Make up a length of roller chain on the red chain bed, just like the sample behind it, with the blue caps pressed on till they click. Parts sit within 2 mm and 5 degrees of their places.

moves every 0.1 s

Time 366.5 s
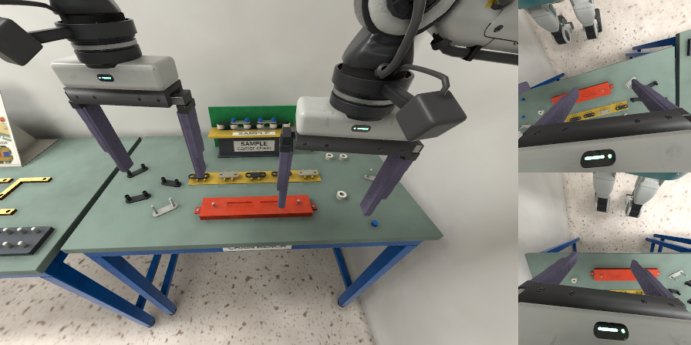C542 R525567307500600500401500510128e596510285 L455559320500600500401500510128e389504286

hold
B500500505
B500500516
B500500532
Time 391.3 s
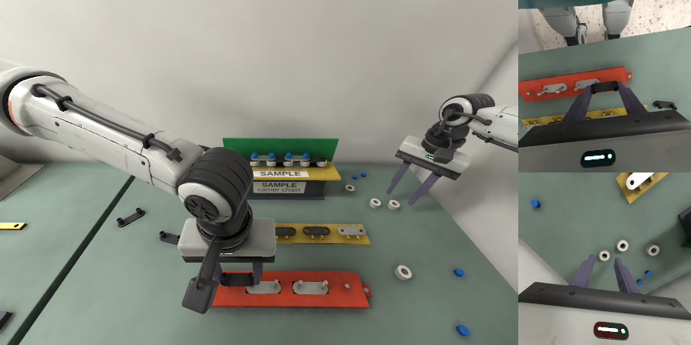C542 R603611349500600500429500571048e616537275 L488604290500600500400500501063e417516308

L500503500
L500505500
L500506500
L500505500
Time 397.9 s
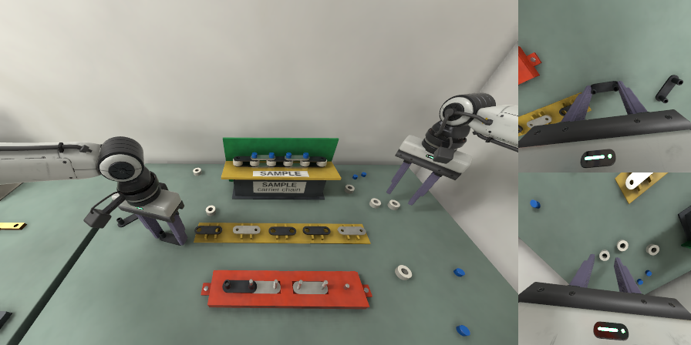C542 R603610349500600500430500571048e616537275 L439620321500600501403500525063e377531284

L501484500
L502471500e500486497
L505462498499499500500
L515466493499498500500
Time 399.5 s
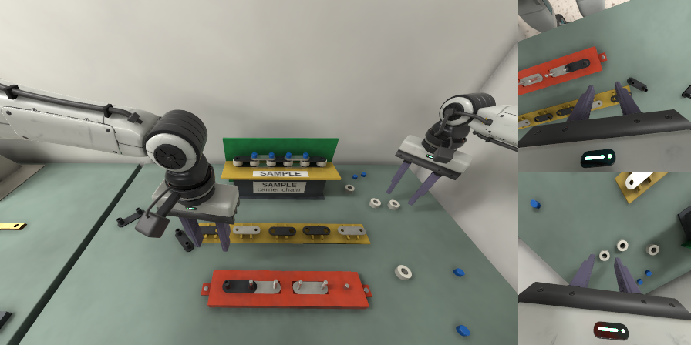C542 R602610349500600500430500571048e616537275 L472602307499600500401499516050e399518301

L480502510497514500500
L472503514496521501500
L464505518495526502500
L461507519495529503500
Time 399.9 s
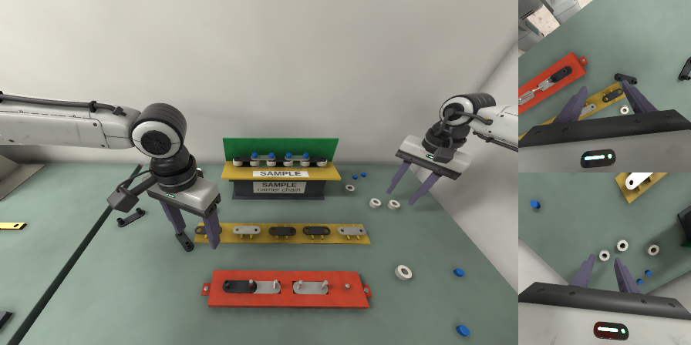C542 R603610349500600500430500571048e616537275 L461603313498600495410500543084e391522296

L465512517496526503500
L472516514498521503500e492506495
L482515509499514502500
L491510505499507501500
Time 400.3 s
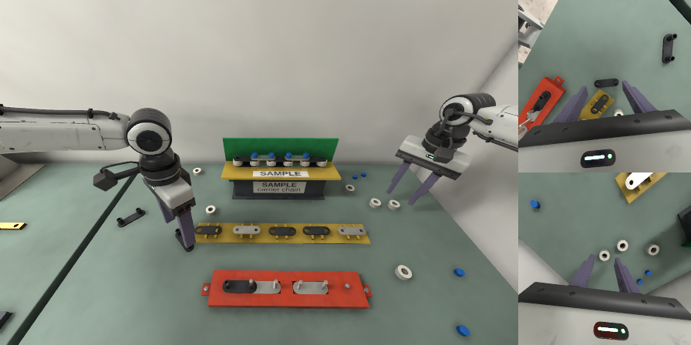C542 R603610349500600500430500571048e616537275 L448609319492599491428500569084e387526294

L496505502
hold
hold
L501500500
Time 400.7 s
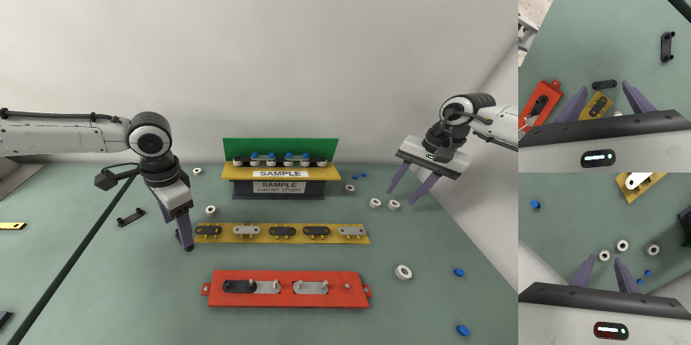C542 R603610349500600500430500571048e616536275 L447610319492599491429500571084e387526294

hold
hold
L501504500
L502509500
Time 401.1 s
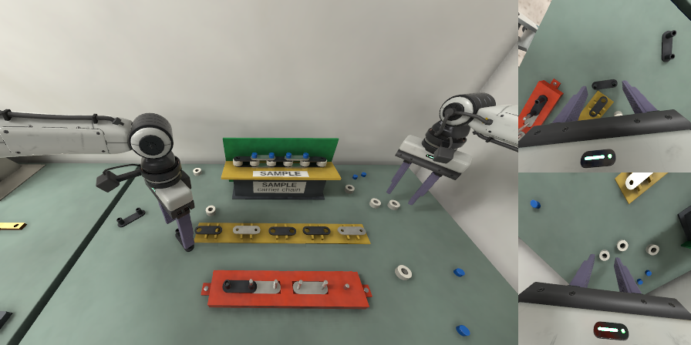C542 R603610349500600500430500571048e616536275 L448611319492599491429500571084e387526294

L502516499
L501520499
L500518500501501500500
L499512500
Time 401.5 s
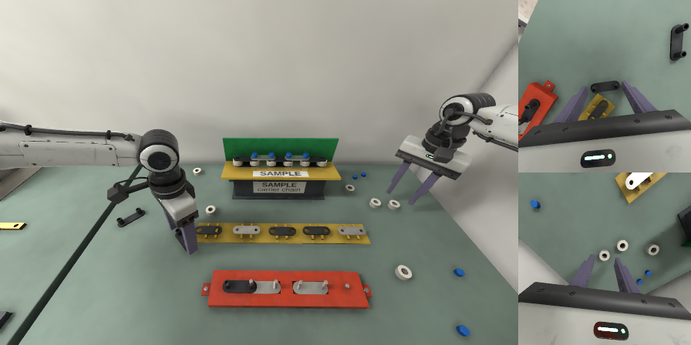C542 R603610349500600500430500571048e616536275 L448619319491599492430500571084e388530295

L500505500500500500500
hold
hold
L500500500500500500466
hold
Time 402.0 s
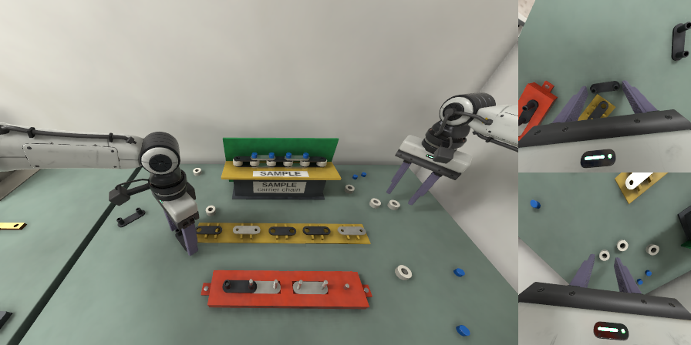C542 R603610349500600500430500571048e616536275 L448620319491599491430500571084e388530296

hold
hold
hold
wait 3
L500493500
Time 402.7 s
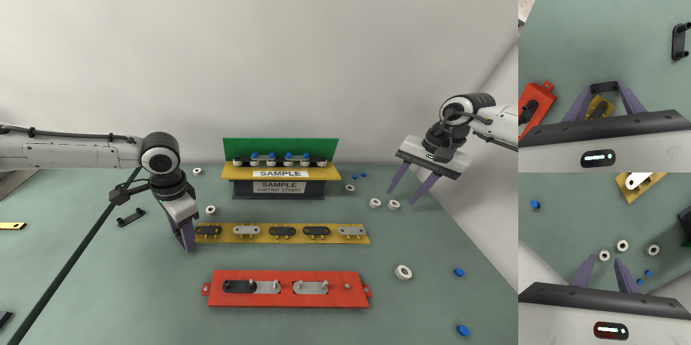C542 R603610349500600500430500571048e616536275 L448620319491599491430500571063e388530296

L500484500
L502471499e498485496
L505462498500499500500e501481497
L516466495500496500500
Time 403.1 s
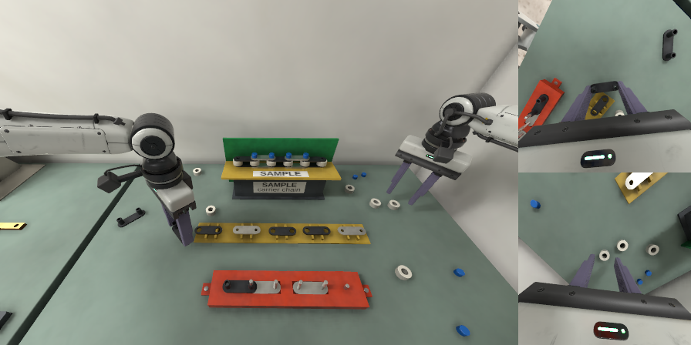C542 R603610349500600500430500571048e616537275 L449608319492599492429500571063e388525294

L529476491500493500500
L544488486500489501500
L556496482500486500500e544490525
L564500479499484499500e551491525
